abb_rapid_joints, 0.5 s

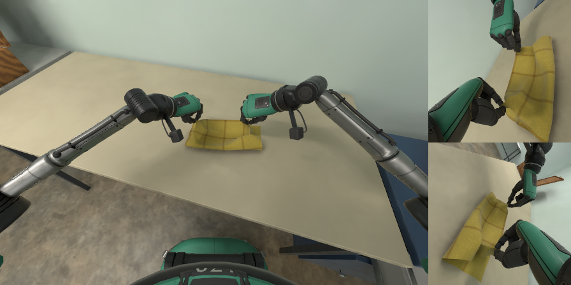R joints 44 45 -39 108 69 -64 -49, 529 -122 847, 37 -3 -93, 14 99 2, 0, tips 13 40 123, 17 54 124, 7 45 62, -10 43 56, -22 42 51. L joints 47 44 -50 112 43 -50 0, 543 70 846, 33 -4 -94, -59 77 -24, 0, tips 16 -41 123, 17 -53 124, 7 -45 63, -10 -42 56, -22 -41 51. Torso joints 215. Base. Head 0 45. Camera 147 0 1254, 59 0 -81, 0 -100 0
T_ROB_R: MoveAbsJ [44.1,44.9,-38.8,107.8,68.5,-63.5,-49.1], vmax, fine, tool0;
T_ROB_R: g_MoveTo 0.0;
T_ROB_R: Set_thumb [13.4,40.0,123.3];
T_ROB_R: Set_index [16.7,53.7,123.9];
T_ROB_R: Set_middle [6.6,44.9,62.3];
T_ROB_R: Set_ring [-10.1,43.1,55.8];
T_ROB_R: Set_little [-21.8,41.8,50.6];
T_ROB_L: MoveAbsJ [47.1,44.2,-50.4,112.2,42.9,-50.0,0.5], vmax, fine, tool0;
T_ROB_L: g_MoveTo 0.0;
T_ROB_L: Set_thumb [16.0,-41.4,122.7];
T_ROB_L: Set_index [16.8,-52.8,123.6];
T_ROB_L: Set_middle [6.9,-44.7,62.8];
T_ROB_L: Set_ring [-9.9,-42.5,56.1];
T_ROB_L: Set_little [-21.9,-41.4,51.0];
Set_torso [214.9];
Set_base [0.0,0.0,0.0];
Set_head [0.1,45.0];

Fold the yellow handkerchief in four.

T_ROB_R: MoveAbsJ [47.7,40.1,-40.2,97.4,71.8,-66.5,-51.8], vmax, fine, tool0;
T_ROB_R: Set_thumb [15.6,48.1,120.7];
T_ROB_R: Set_index [17.7,46.7,121.3];
T_ROB_R: Set_middle [6.6,44.2,63.2];
T_ROB_R: Set_ring [-10.3,43.4,55.6];
T_ROB_R: Set_little [-21.1,41.0,51.4];
T_ROB_L: MoveAbsJ [52.3,39.8,-53.4,101.7,51.0,-51.1,-5.2], vmax, fine, tool0;
T_ROB_L: Set_thumb [17.4,-56.8,116.3];
T_ROB_L: Set_index [19.5,-38.5,116.7];
T_ROB_L: Set_middle [6.8,-44.7,62.7];
T_ROB_L: Set_ring [-9.9,-41.9,56.2];
T_ROB_L: Set_little [-21.5,-41.4,51.0];
Set_base [0.1,-0.1,0.0];
